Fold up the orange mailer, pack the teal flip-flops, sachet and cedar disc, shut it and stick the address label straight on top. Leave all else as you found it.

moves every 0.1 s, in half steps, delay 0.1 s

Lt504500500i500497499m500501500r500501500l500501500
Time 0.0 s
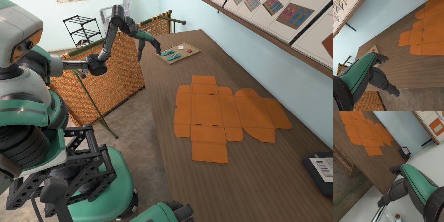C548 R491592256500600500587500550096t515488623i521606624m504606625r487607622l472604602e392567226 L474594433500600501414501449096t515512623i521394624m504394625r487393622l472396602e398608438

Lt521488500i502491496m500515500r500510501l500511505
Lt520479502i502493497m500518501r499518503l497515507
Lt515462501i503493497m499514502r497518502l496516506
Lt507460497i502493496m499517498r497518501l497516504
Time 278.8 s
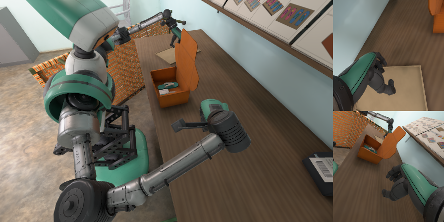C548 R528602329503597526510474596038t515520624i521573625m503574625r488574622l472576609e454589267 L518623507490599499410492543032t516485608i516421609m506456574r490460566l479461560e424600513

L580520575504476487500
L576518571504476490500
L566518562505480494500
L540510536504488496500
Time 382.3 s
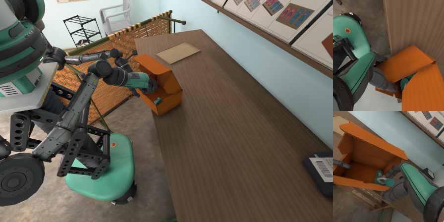C548 R473608374510598517594485532046t515516624i524576625m506578625r490541566l479539560e412583281 L461631416566520428514402485080t515500625i521401626m504409626r487408622l472406608e347596439

R511494491508544512500t500502500i500497500m500495500
R512494492508546512500t500503500e501518541
R512494492509546511500i499498500l500500499e502516542
R515494492508546510500t501512498i499493499m500494498r500500498l500500498e501516544
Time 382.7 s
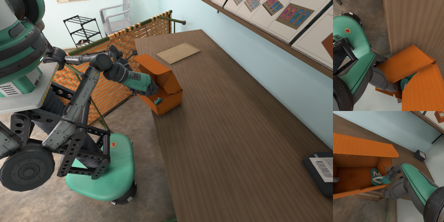C548 R475607373506598521600495498033t515522624i524570625m506570625r490541566l479539560e411587290 L461631416566521428514402485080t515500625i521401626m504409626r487408622l472406608e347596439

R515496492508546510500t500502500i500499500m500499500r500499500l500499500e501516547
R515498492506546508500t499498500i500502500m500501500l500500501e501514547
R514498491507546507500t499495501m500503501r500500501l500500501e502512545
R515498489507548507500e502508545
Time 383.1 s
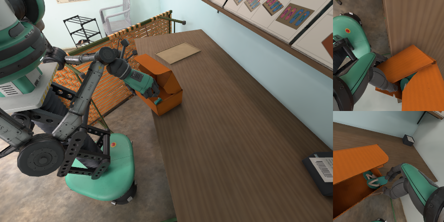C548 R478606371507597525593502464026t516527624i524568625m506568625r490540566l479539559e411591299 L461631416566521428514402485080t515500625i521401626m504409626r487408622l472406608e347596439

R516500488509546508500e504506547
R516500488508546510500e505504545
R514502488508542510500
R508500494504526504500
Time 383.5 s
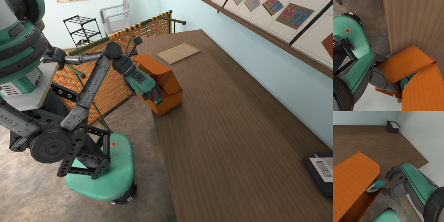C548 R481606369511595528574511434030t515524624i523569625m506569625r490540566l479539560e412592309 L461631416566520428514402485080t515500625i521401626m504409626r487408622l472406608e347596439

R503500497501510501500
R500498500
hold
R501502501
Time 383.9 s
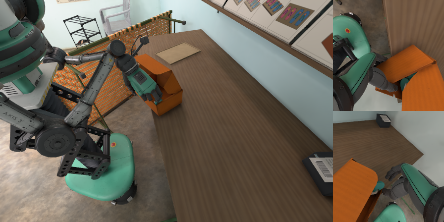C548 R482606368512595529565514426030t515524624i523569625m506569625r490540566l479539560e412592312 L461631416566520428514402485080t515500625i521401626m504409626r487408622l472406608e347596439

R512512505496498502500
R519522509495498503500
R518524510497498503500
R509524508
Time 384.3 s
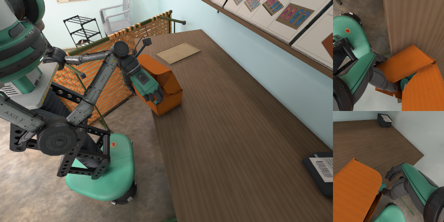C548 R485608369511596527566513426030t515524624i523569625m506569625r490540566l479539560e413592313 L461631416566520428514402485080t515500625i521401626m504409626r487408622l472406608e347596439

R505524507
R500524506
R500514503
hold
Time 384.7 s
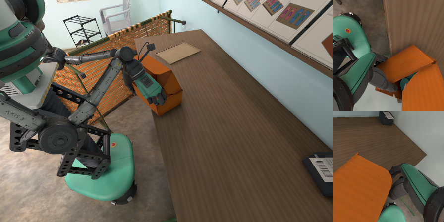C548 R486614371510596527566514426030t515524624i523569625m506569625r490540566l479539560e413592314 L461631416566520428514402485080t515500625i521401626m504409626r487408622l472406608e347596439

R500500500
hold
Rt500504500i500498500m500497500
Rt500506500i500496500m500495500
Rt500506500m500495500
Rt500505500i500496500m500495500
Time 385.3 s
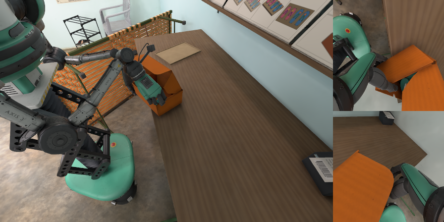C548 R486615371510596527566514426025t515527624i523568625m506566625r490540566l479539560e413592314 L461631416566520428514402485080t515500625i521401626m504409626r487408622l472406608e347596439

Rt500504500i500496500m500495500
Rt500504500i500496500m500495500
Rt500504500i500496500m500495500
Rt500505500i500496500m500495500
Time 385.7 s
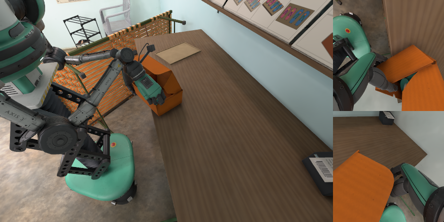C548 R486615371510596527566514426013t515533625i523563625m506560625r490540566l479539560e413592314 L461631416566520428514402485080t515500625i521401626m504409626r487408622l472406608e347596439

Rt500505500i500496500m500494500
Rt500500499i500496500m500499499 Lt499471501i498519503m501513499r501507500
Ri500496500
Rt499500499i500495500
